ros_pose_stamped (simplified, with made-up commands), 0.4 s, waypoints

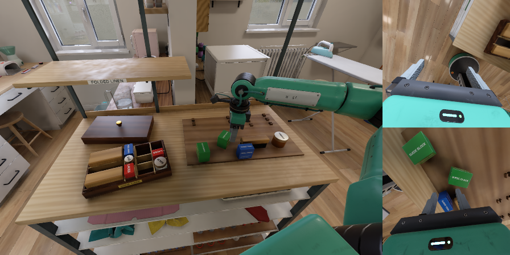R 514 -373 111, 0 1 -100, 84 -54 -1, 48. L 513 438 268, 0 0 -100, 0 -100 0, 110. Base. Head -23 39. Camera 133 -33 541, 71 -30 -63, -38 -92 0
right_pose: {position: {x: 0.5138, y: -0.3735, z: 0.1110}, orientation: {x: -0.877, y: -0.480, z: -0.003, w: 0.006}}
right_gripper: {position: 0.0475}
left_pose: {position: {x: 0.5127, y: 0.4382, z: 0.2679}, orientation: {x: 1.000, y: 0.000, z: -0.001, w: 0.001}}
left_gripper: {position: 0.1100}
base: {forward: 0.0000, left: 0.0000, turn_left: 0.000}
head: {pan: -0.395, tilt: 0.682}

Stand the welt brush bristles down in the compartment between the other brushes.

right_pose: {position: {x: 0.4954, y: -0.4893, z: 0.0990}, orientation: {x: -0.801, y: -0.599, z: -0.003, w: 0.000}}
left_pose: {position: {x: 0.5127, y: 0.4377, z: 0.2679}, orientation: {x: 1.000, y: 0.000, z: -0.001, w: 0.001}}
